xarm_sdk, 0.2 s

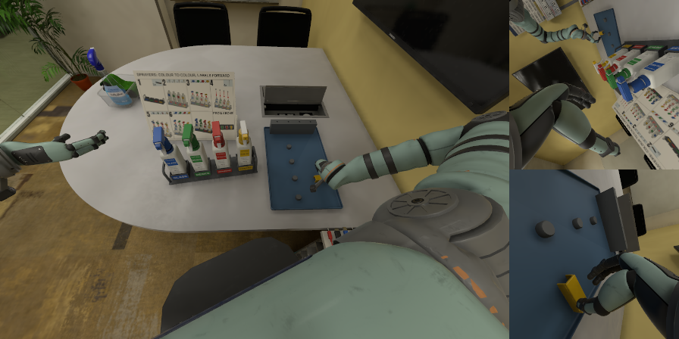R 319 -454 56, -9 -39 -92, 97 -23 0, 33, tips 13 16 104, 20 62 105, 6 62 105. L 520 217 340, 87 -35 -35, 38 93 0, 73, tips 13 3 104, 18 -82 105, 3 -82 105. Base. Head -24 53. Camera 102 -30 649, 49 -24 -84, -40 -92 3
right.set_servo_cartesian([319.3, -454.3, 56.1, -179.9, 23.5, 76.6])
right.set_gripper_position(349)
right.move_thumb(12.8, 16.3, 104.3)
right.move_index(19.9, 62.1, 105.3)
right.move_middle(5.8, 61.9, 105.3)
left.set_servo_cartesian([519.6, 217.3, 340.3, 179.9, 69.7, 157.8])
left.set_gripper_position(771)
left.move_thumb(13.1, 3.5, 104.4)
left.move_index(17.7, -82.1, 105.1)
left.move_middle(3.4, -82.4, 105.1)
base.move(0.0, 0.0, 0.0)
head.move(-23.7, 52.6)

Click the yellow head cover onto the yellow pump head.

right.set_servo_cartesian([314.9, -468.7, 47.5, -180.2, 23.9, 73.6])
right.move_thumb(12.9, 16.3, 104.3)
right.move_index(19.8, 61.4, 105.5)
right.move_middle(5.8, 61.2, 105.3)
left.set_servo_cartesian([519.7, 217.3, 340.2, 180.0, 69.7, 157.8])
left.move_thumb(13.1, 3.4, 104.4)
left.move_index(17.7, -82.5, 105.2)
left.move_middle(3.2, -83.0, 105.1)
base.move(0.1, -0.1, 0.0)
